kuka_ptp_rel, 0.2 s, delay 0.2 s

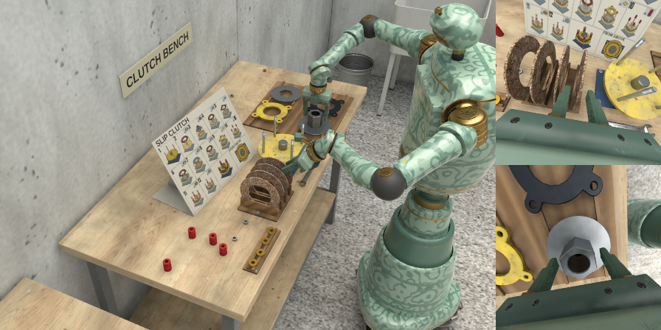R joints 92 55 -111 101 -119 81 -45, 448 -304 60, 0 0 -100, -94 35 0, 78. L joints 78 41 -93 107 52 -64 -100, 562 125 125, 66 -24 -71, -35 -94 0, 30. Torso joints 405. Base. Camera 592 1529 1273, 6 -77 -63, -100 -7 -1

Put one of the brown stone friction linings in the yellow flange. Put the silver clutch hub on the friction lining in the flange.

R: PTP_REL {A1 -0.13, A2 -0.17, A3 0.02, A4 -0.26, A5 0.04, A6 -0.09, A7 -0.04}
L: PTP_REL {A1 0.03, A2 0.05, A3 0.00, A4 -0.04, A5 0.09, A6 0.08, A7 -0.11}
